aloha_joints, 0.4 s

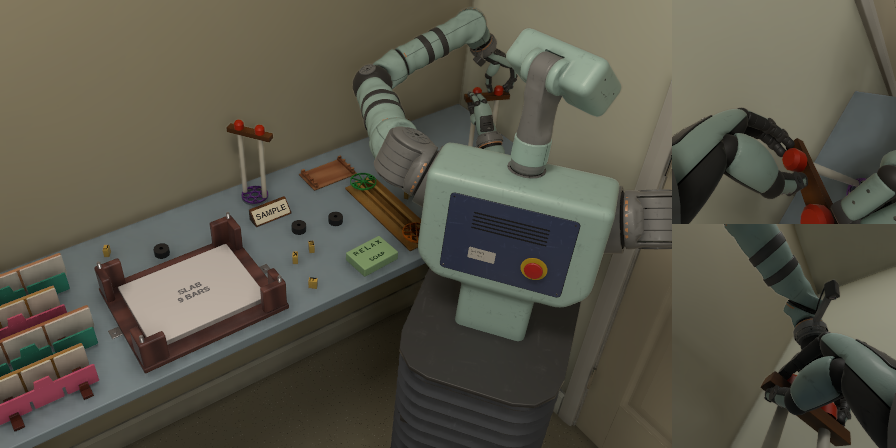R joints 59 -4 -59 57 -91 -58 155, 562 213 198, 82 57 0, 0 0 100, 2, tips 13 29 104, 13 48 106, 6 38 52. L joints 79 53 -49 80 114 -83 11, 599 153 221, 0 1 -100, -59 81 1, 30, tips 12 -19 104, 20 -61 105, 5 -61 105. Torso joints 252. Base. Camera -1104 -79 1221, 70 28 -66, 37 -93 0
[1.375, 0.920, -0.851, 1.398, 1.990, -1.449, 0.192, 0.37, 0.012, -0.019, 0.104, 0.020, -0.061, 0.105, 0.005, -0.061, 0.105, 1.028, -0.078, -1.027, 0.987, -1.585, -1.014, 2.710, 0.02, 0.013, 0.029, 0.104, 0.013, 0.048, 0.106, 0.006, 0.038, 0.052, 0.252, 0.000, 0.000, 0.000]

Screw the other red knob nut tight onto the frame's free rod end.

[1.501, 0.978, -1.078, 1.632, 1.588, -1.498, 1.277, 0.39, 0.012, -0.018, 0.104, 0.020, -0.062, 0.105, 0.005, -0.062, 0.105, 1.028, -0.079, -1.026, 0.985, -1.584, -1.013, 2.710, 0.00, 0.018, 0.058, 0.089, 0.021, 0.014, 0.085, 0.006, 0.038, 0.052, 0.252, 0.000, 0.000, 0.000]
